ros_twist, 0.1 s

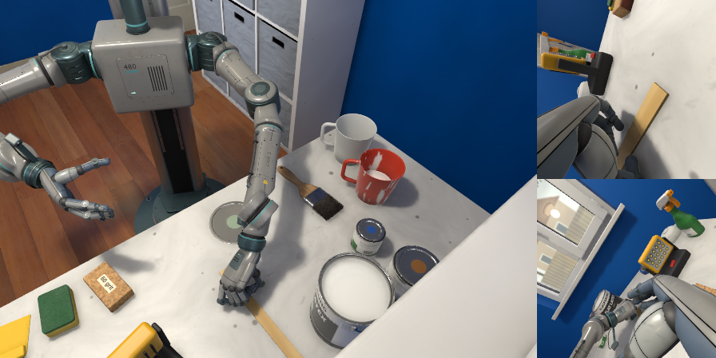R 585 -69 235, -4 100 0, 97 4 -25, 93, tips 15 -10 122, 21 103 119, 5 105 123, -13 105 120, -28 102 98. L 789 196 0, 44 25 -86, -49 87 0, 20, tips 16 -21 105, 17 -75 105, 6 -36 87, -9 -31 79, -18 -32 70. Camera 1125 161 815, -64 15 -75, 20 98 2

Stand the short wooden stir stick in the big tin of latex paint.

right_twist: {linear: {x: 0.000, y: 0.000, z: 0.000}, angular: {x: 0.00, y: 0.00, z: 0.00}}
right_gripper: {position: 0.093}
right_thumb: {thumb_x: 0.000, thumb_y: 0.000, thumb_z: 0.000}
right_index: {index_x: 0.000, index_y: 0.000, index_z: 0.000}
right_middle: {middle_x: 0.000, middle_y: 0.000, middle_z: 0.000}
right_ring: {ring_x: 0.000, ring_y: 0.000, ring_z: 0.000}
right_little: {little_x: 0.000, little_y: 0.000, little_z: 0.000}
left_twist: {linear: {x: 0.000, y: 0.000, z: 0.000}, angular: {x: 0.00, y: 0.00, z: 0.00}}
left_gripper: {position: 0.013}
left_thumb: {thumb_x: 0.004, thumb_y: -0.025, thumb_z: -0.005}
left_index: {index_x: 0.005, index_y: 0.026, index_z: -0.001}
left_middle: {middle_x: 0.000, middle_y: 0.000, middle_z: 0.000}
left_ring: {ring_x: 0.000, ring_y: 0.000, ring_z: 0.000}
left_little: {little_x: 0.000, little_y: 0.000, little_z: 0.000}
